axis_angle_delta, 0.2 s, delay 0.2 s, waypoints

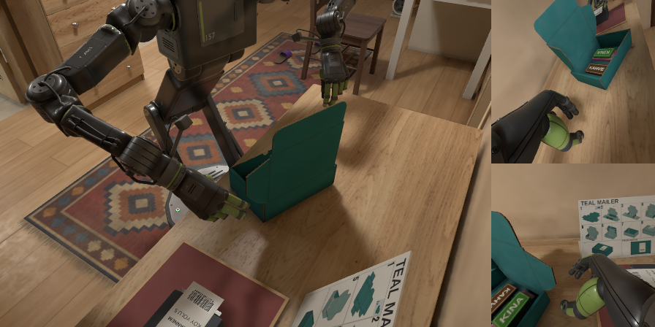R 545 -309 153, 0 63 -78, 100 2 2, 51, tips 15 14 124, 24 79 125, 6 80 125, -10 41 66, -22 39 59. L 383 188 134, 0 0 -100, -83 55 0, 30, tips 15 -25 125, 24 -69 126, 6 -69 125, -10 -40 66, -22 -39 59. Base. Camera 997 -627 752, -59 46 -67, 64 77 -3

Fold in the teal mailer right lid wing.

right position: 5.1 2.2 -0.5; rotation: 0.68 0.03 -0.74 8.3; gripper: 5.1; thumb: 0.0 0.0 0.0; index: 0.0 -0.1 0.0; ring: 0.0 0.0 0.0; little: 0.0 0.0 -0.1
left position: 0.8 -9.7 -0.2; rotation: -0.03 -0.01 1.00 16.5; gripper: 2.9; thumb: 0.0 0.0 0.0; index: 0.0 0.0 0.0; middle: 0.0 0.0 0.0; ring: 0.0 0.0 0.0; little: 0.0 0.0 0.0
base: 0.0 -0.1 0.0
